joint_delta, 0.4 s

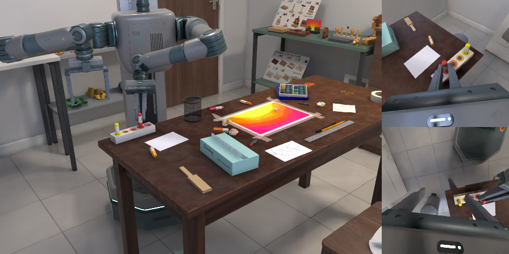R joints 92 61 -77 124 98 -101 64, 483 -319 168, 0 0 -100, 0 100 0, 128. L joints 93 -1 -108 124 40 -92 -64, 514 -129 71, 68 -19 -71, -27 -96 0, 16. Torso joints 580. Base. Camera 1997 -348 686, -87 26 -41, 29 96 -2

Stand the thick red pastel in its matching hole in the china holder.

L488498487495484503504493 B500500500
